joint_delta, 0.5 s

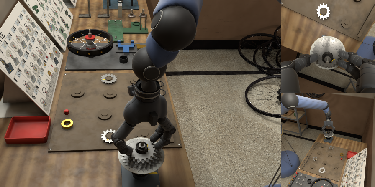R joints -38 137 27 106 -59 27 -19, 732 -446 121, 1 0 -100, -94 35 -1, 60, tips 0 -41 169, 15 41 171, -15 41 171. Torso joints 587. Base. Camera 1137 -88 728, -58 -53 -62, -70 71 4

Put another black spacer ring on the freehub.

R556487494512458526508486t500509492i500497497m500496497 T499 B500500500
